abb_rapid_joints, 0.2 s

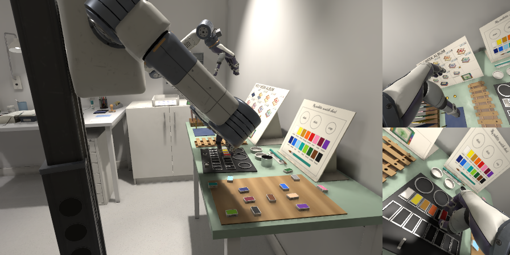R joints 44 11 -87 96 9 -95 100, 453 30 39, -1 0 -100, 96 -29 -1, 14, tips 15 27 124, 15 67 125, 7 45 63, -10 43 56, -22 42 51. L joints 57 49 -38 113 50 -94 42, 569 259 348, 0 0 -100, -100 0 0, 96, tips 15 12 123, 21 -106 124, 4 -106 125, -13 -107 122, -28 -104 102. Torso joints 781. Base. Camera 36 -726 398, 32 91 -28, 94 -34 -3
T_ROB_R: MoveAbsJ [44.0,11.1,-87.1,95.9,8.7,-95.4,100.1], vmax, fine, tool0;
T_ROB_R: g_MoveTo 14.3;
T_ROB_R: Set_thumb [15.0,26.8,124.3];
T_ROB_R: Set_index [14.7,67.3,125.4];
T_ROB_R: Set_middle [6.6,45.0,63.0];
T_ROB_R: Set_ring [-10.5,42.9,55.8];
T_ROB_R: Set_little [-22.2,42.0,50.5];
T_ROB_L: MoveAbsJ [56.5,49.3,-38.5,112.6,50.3,-93.9,41.8], vmax, fine, tool0;
T_ROB_L: g_MoveTo 96.0;
T_ROB_L: Set_thumb [15.0,12.0,123.1];
T_ROB_L: Set_index [21.1,-105.6,124.2];
T_ROB_L: Set_middle [4.0,-106.2,125.3];
T_ROB_L: Set_ring [-12.6,-106.9,121.5];
T_ROB_L: Set_little [-28.2,-104.4,102.2];
Set_torso [780.6];
Set_base [0.0,0.0,0.0];

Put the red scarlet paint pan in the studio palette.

T_ROB_R: MoveAbsJ [43.3,9.9,-86.8,93.9,7.8,-96.0,101.7], vmax, fine, tool0;
T_ROB_R: g_MoveTo 0.0;
T_ROB_R: Set_thumb [16.0,34.8,122.8];
T_ROB_R: Set_index [16.5,60.3,123.9];
T_ROB_R: Set_middle [6.6,44.2,63.5];
T_ROB_R: Set_ring [-10.7,43.2,55.8];
T_ROB_R: Set_little [-21.6,41.6,50.7];
Set_base [-0.1,0.1,0.0];
